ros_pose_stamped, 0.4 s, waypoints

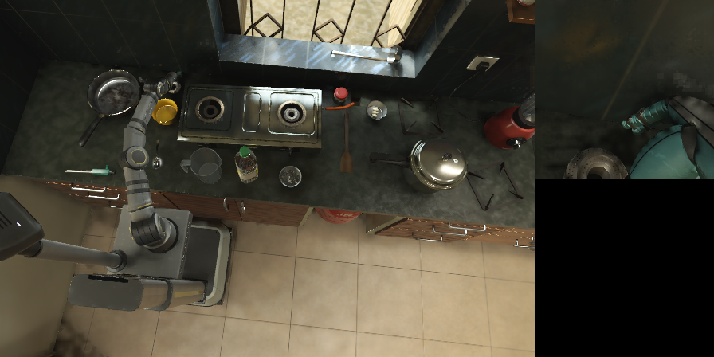R 754 73 58, 24 24 -94, 85 -53 8, 81, tips 13 -11 103, 18 85 105, 3 90 106. Base. Camera -90 -449 1402, 30 2 -95, 10 -100 1
pose: {position: {x: 0.7544, y: 0.0735, z: 0.0584}, orientation: {x: -0.858, y: -0.484, z: -0.167, w: 0.047}}
gripper: {position: 0.0806}
thumb: {thumb_x: 0.0129, thumb_y: -0.0106, thumb_z: 0.1030}
index: {index_x: 0.0180, index_y: 0.0855, index_z: 0.1054}
middle: {middle_x: 0.0033, middle_y: 0.0898, middle_z: 0.1056}
base: {forward: 0.0000, left: 0.0000, turn_left: 0.000}

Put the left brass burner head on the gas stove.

pose: {position: {x: 0.7584, y: 0.0739, z: 0.0184}, orientation: {x: -0.857, y: -0.484, z: -0.170, w: 0.046}}
thumb: {thumb_x: 0.0130, thumb_y: -0.0102, thumb_z: 0.1038}
index: {index_x: 0.0182, index_y: 0.0888, index_z: 0.1036}
middle: {middle_x: 0.0034, middle_y: 0.0900, middle_z: 0.1055}
base: {forward: 0.0000, left: 0.0003, turn_left: 0.000}
